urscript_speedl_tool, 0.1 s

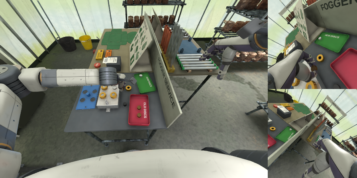R 307 245 306, 0 100 0, -10 0 99, 96, tips 15 -12 123, 21 106 124, 4 106 125, -13 107 122, -28 104 102. L -73 471 377, 0 100 0, -16 0 -99, 15, tips 15 -30 124, 24 -58 125, 7 -62 126, -10 -43 56, -22 -42 51. Base. Head -6 52. Camera 556, 0 79 61, 100 0 0

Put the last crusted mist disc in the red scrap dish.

speedl(in_tool([0.000, 0.000, 0.000, 0.00, 0.00, 0.00]), a=5) # right
rq_move(0) # right
set_thumb([0.000, 0.000, 0.000]) # right
set_index([0.000, 0.000, 0.000]) # right
set_middle([0.000, 0.000, 0.000]) # right
set_ring([0.000, 0.000, 0.000]) # right
set_little([0.000, 0.000, 0.000]) # right
speedl(in_tool([0.219, 0.056, 0.082, 0.00, -0.02, 0.98]), a=5) # left
rq_move(254) # left
set_thumb([0.000, 0.000, 0.000]) # left
set_index([0.000, 0.000, 0.000]) # left
set_middle([0.000, 0.000, 0.000]) # left
set_ring([0.000, 0.000, 0.000]) # left
set_little([0.000, 0.000, 0.000]) # left
set_base([0.000, 0.000, 0.00])
set_head([0.00, 0.00])
